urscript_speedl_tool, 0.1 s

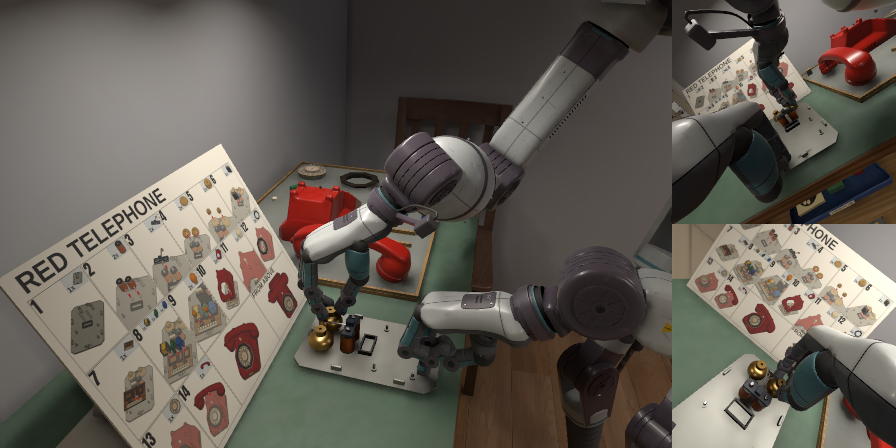R -2 452 627, -4 100 0, -100 -4 6, 3, tips 18 44 153, 35 70 155, 8 64 152. L 132 479 518, -25 96 10, 91 27 -31, 0, tips 30 -54 100, 25 -62 154, 8 -54 93. Base. Camera 503, 0 44 90, 100 -1 0

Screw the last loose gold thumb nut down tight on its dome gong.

speedl(in_tool([0.000, 0.000, 0.000, 0.00, 0.00, 0.00]), a=5) # right
rq_move(255) # right
set_thumb([-0.038, -0.056, 0.020]) # right
set_index([0.011, 0.045, 0.021]) # right
set_middle([0.000, 0.000, 0.000]) # right
speedl(in_tool([0.000, 0.000, 0.000, 0.00, 0.00, 0.00]), a=5) # left
rq_move(255) # left
set_thumb([0.000, 0.000, 0.000]) # left
set_index([0.000, 0.000, 0.000]) # left
set_middle([0.000, 0.000, 0.000]) # left
set_base([0.000, 0.000, 0.00])
